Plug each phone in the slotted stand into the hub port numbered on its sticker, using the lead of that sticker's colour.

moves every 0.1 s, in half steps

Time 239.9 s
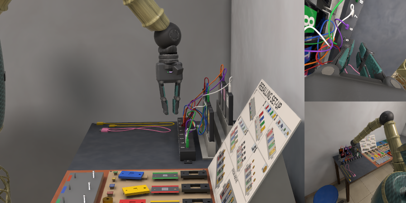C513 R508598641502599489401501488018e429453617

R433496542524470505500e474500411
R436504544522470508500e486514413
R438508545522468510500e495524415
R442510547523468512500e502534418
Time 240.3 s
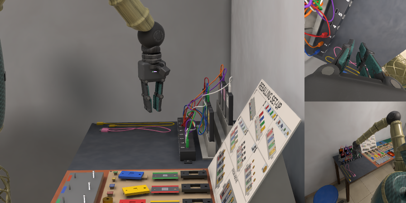C513 R494598651498600505406500466018e425455600

R445510548523468512500e508542421
R447510548523468512500e514548428
R448512547521468514500e520552437
R448514547519468514500e528558445
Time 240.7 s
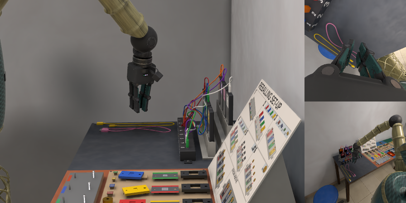C513 R482600661487597519417500445018e427463586

R449514549520470516500
R451514549520470516500
R453514548518468517500
R453514548516468519500
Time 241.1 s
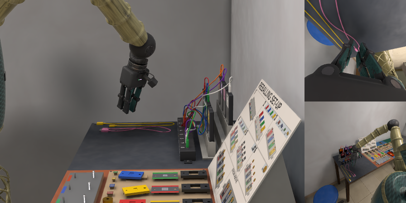C513 R472603672471592527432500427018e434475579

R453514548516468519524e544562495
R453514548515468521500e546562503
R455514548513470522500e549558519
R456516552513470522500e549554531
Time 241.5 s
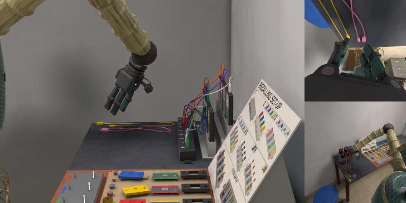C513 R462606682451583526451499413042e443486581

R456516552511470522500e549550541
R456516552509470523500e551550551
R458518552509470523500e551550559
R461520547506472521500e545548562
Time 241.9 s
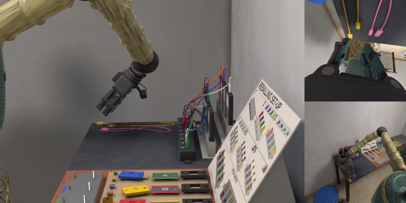C513 R452609694433572518473499404042e454497592

R466520542504474520500e541546559
R476516532503482514500
R484510522502490508500
R490506512501494506500
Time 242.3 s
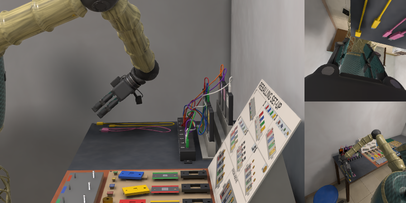C513 R447613701424564509487499401042e461504603

hold
hold
hold
R498500500
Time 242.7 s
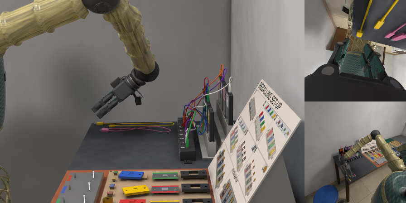C513 R446613702423563509488499401042e462505604

hold
R500500500500500500483
R500500500500498502500
R502502500502496508500
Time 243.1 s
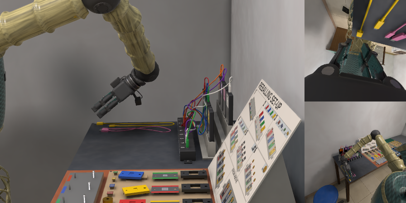C513 R446613702422563508489499401024e462505604

R504508501501494516500
R506514501502492520500
R506520499502492520500
R506524499499494516500
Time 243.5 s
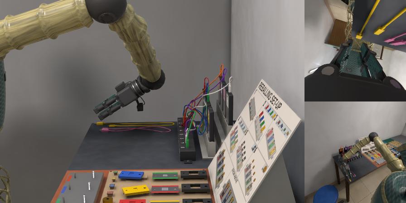C513 R448616701415552505494500400025e466513607

R502524500500496510500
R500520500
R500512500500498502500
R500504500
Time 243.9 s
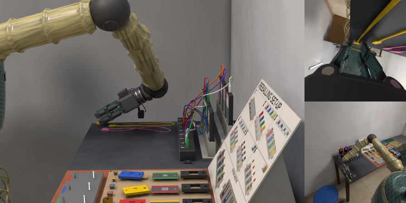C513 R448620701412547503497500400025e467518610

R500502502
hold
hold
R498502500
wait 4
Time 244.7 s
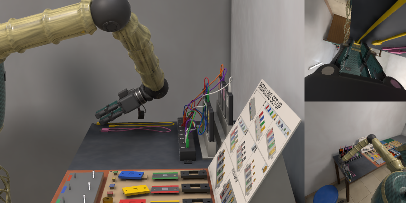C513 R448621701412547503497500400025e468518610

R498490500e498500492
R498480500
R500480500
R500484502
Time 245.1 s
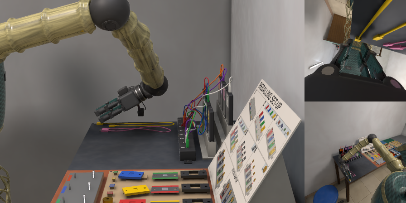C513 R448618701412547503497500400025e467517609

R500490510
R500496518
R498500531
R500502539
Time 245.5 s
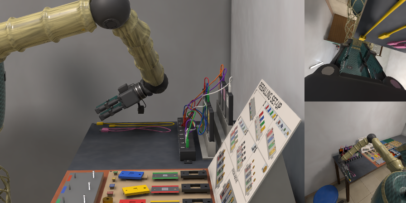C513 R448617705412547503497500400025e468517612

R500506529
R498510513
R499508494
R499504484e498504482
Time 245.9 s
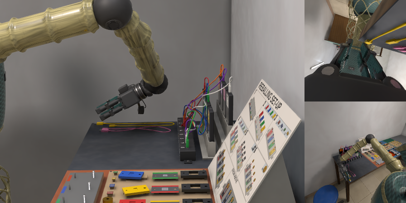C513 R448618708412547502497500400025e468518616

R500502480e498504478
R499502478e496500480
R500500480e496498482
R498498482
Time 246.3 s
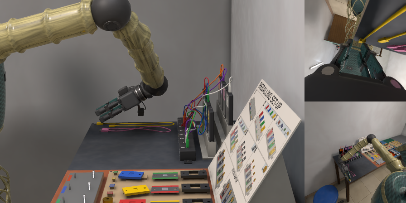C513 R448619704412547503497500400025e468518611

R499500484
R499502486
R500506492
R500510498500500500491
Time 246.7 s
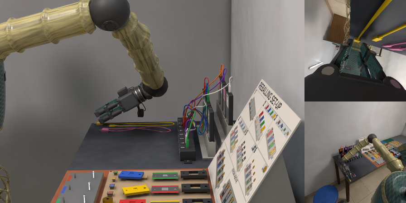C513 R448619701412547503497500400025e467518609

R500508502
R500506502
R498506500
R498508498
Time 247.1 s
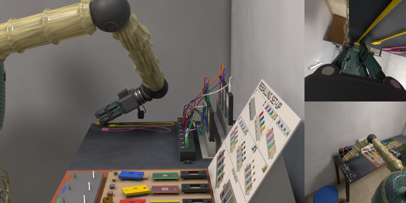C513 R448621701412547503497500400016e468519609

hold
hold
R500504498500500500492
R500504500500500500492
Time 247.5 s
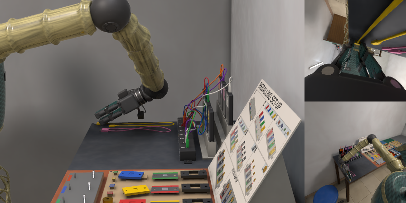C513 R448621701412547503497500400016e468519609

R500504500500500498492
hold
hold
hold
R502492498499500496500
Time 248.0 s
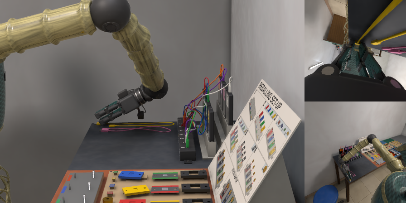C513 R448621701412547503497500400015e468519609

R505476493500500490500
R519456482500500480500e478446472
R534444468498500472500e467430460
R548446457497500466500e460424455
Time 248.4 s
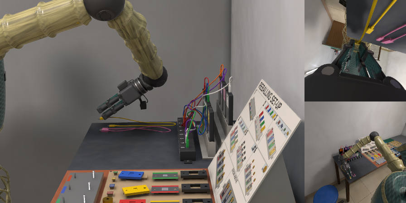C513 R452613697419559503496500400015e463508604

R555454452499498464500
R559462449499498465500
R561466447499498464500
R560472445499498464500e458450456
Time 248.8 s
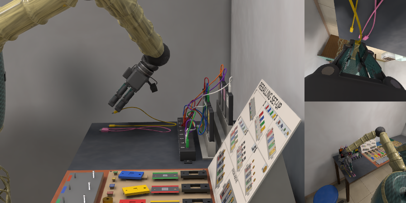C513 R465604685438578502497500400015e453494594

R560480445499500464500e461458457
R561486447498500462500e459460461
R559490447498500462500e460464463
R555492450496498462500e463468467
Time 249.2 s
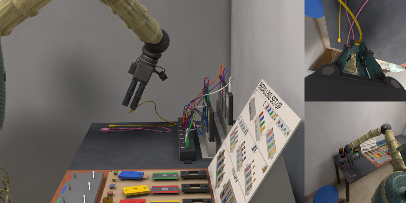C513 R478600673462592501497500400015e444485585

R555496450498498462500
R555500448498500462500
R554502446498500462500
R554506446498500462500e468480472
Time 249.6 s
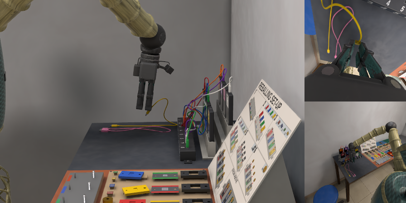C513 R490600662489599500497500400015e436479578

R552508446498500462500e470484472
R554510444498500462500e470484475
R554512444498500462500e474484483
R554516446498500462500e477484486
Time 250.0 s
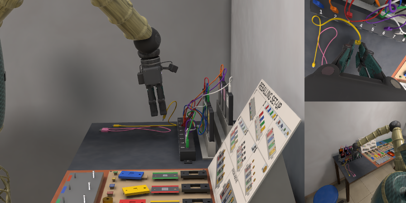C513 R502602649517599499497500400015e430476572

R553518448498500462500e484488493
R550520457499500465500e494494499
R545522470498500472500e505502505
R533526483498500480500
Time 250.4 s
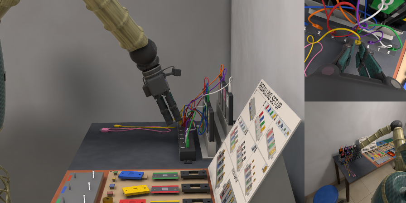C513 R513606640540592499498500400015e429476571

R519524494500500488500
R508516498
R502508500500500498500
R500502500
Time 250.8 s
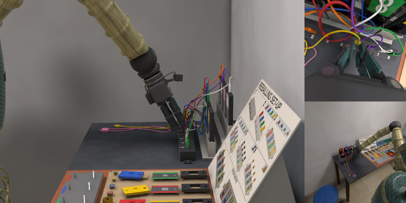C513 R515610639545589499498500400015e431478571

hold
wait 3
R500504500
R500508500
R500508502
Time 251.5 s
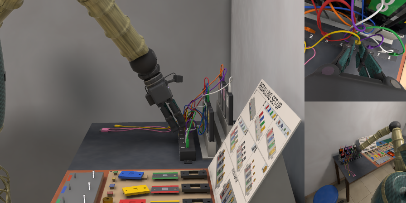C513 R515611639545589499498500400015e431478571

R500508502
R500510500
R498512500
R498514500
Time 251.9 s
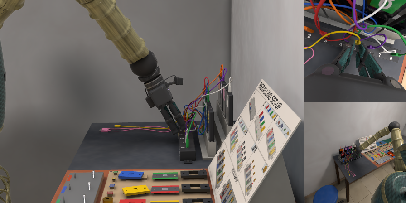C513 R515613639546589499498500400015e432479572

R498518500
R500524500
R500530500
R500534500
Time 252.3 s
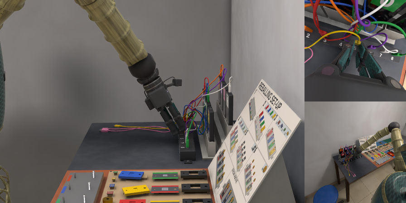C513 R515614639547588498497499400015e433480572

R500538500
R500534500
R500532500500500508500
R500518500
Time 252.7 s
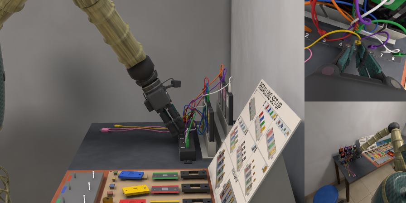C513 R515615639549587498497499400015e434481571

R500504500
R500502500
R500502500
hold
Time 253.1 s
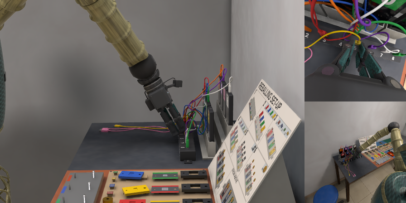C513 R515614639546589498497499400015e433480572

hold
R500502502500500502511
hold
hold
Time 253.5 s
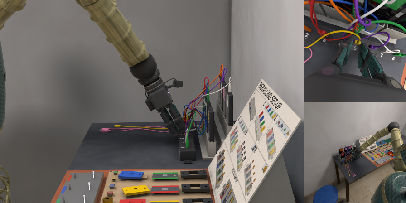C513 R515615639546589498497500400026e433480572

R500500500
hold
hold
hold
R490488502498500502500
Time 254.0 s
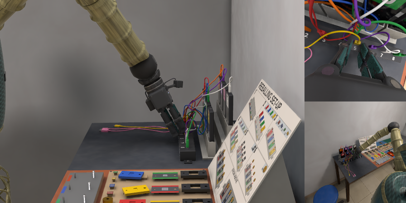C513 R515615639545589498497500400026e433480572

R480472504499500506500
R464460514500502518500e478470502
R451458522500504529500e480474502
R446468536501504536500
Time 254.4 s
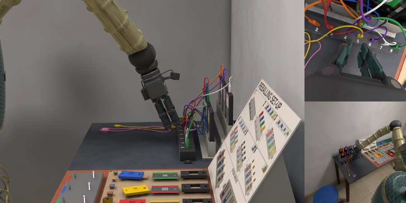C513 R508607641534594498496499400026e429474573

R446478544502506538500
R447488550502506540500e520514508
R446494556504506540500e529524510
R449500558504508538500e532526518
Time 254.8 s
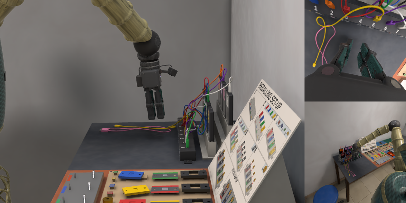C513 R497604652507600499492500400026e432476575

R447502560504508540500e538530525
R449504561504508540500e540532524
R449506561506508538516e540534524
R451508561506510538500e540538524
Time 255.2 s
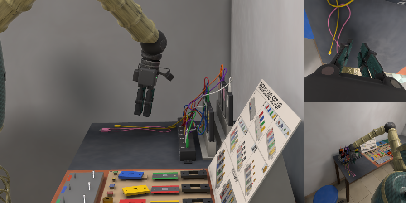C513 R486605665479598502486499401028e440482581

R451510561506510540500e542544524
R451510561508508539500e541546522
R451512559510508539500e539548521
R453514559510510537500e539554521
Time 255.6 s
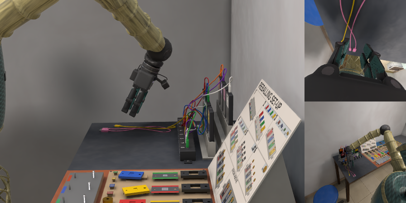C513 R476607678453588509479499402042e449490586

R453518559508510537500e539558521
R458520554509508535500e537558519
R461520547508508531500e532556516
R472518534507506523500
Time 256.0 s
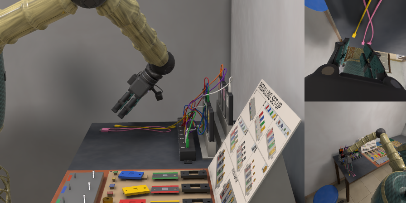C513 R466611689434573518473499404042e456502591

R482514522505504515500
R488510513
hold
R498500502500500502500
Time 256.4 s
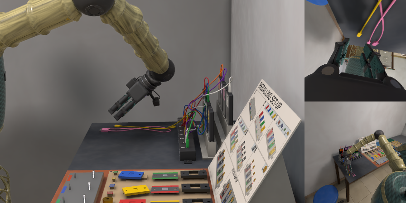C513 R464613692429568520472499404042e458506592

hold
hold
hold
R498502500501502504478
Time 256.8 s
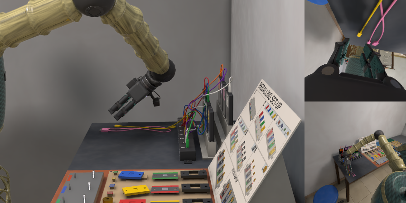C513 R464613693429567520472499404042e459506592

R498504500504502507500
R500510500505504513500
R502514498506506519500
R500522498506504519500
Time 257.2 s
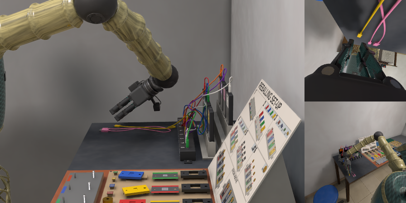C513 R464615692423559525469500405020e460512591

R500526498505504515500
R500524500504502509500
R500518500
R500510500500500502500e504516499
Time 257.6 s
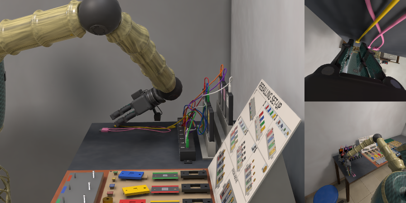C513 R464620692419552527468500405020e462519591

R498504500
hold
hold
hold
R500502502
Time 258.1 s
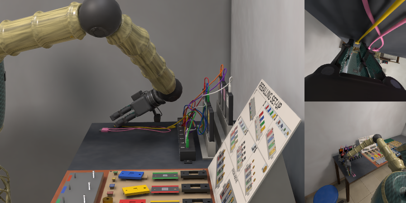C513 R464621692419552527468500405020e462520591

hold
hold
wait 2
R500504500500500498490
R500504500500500498490
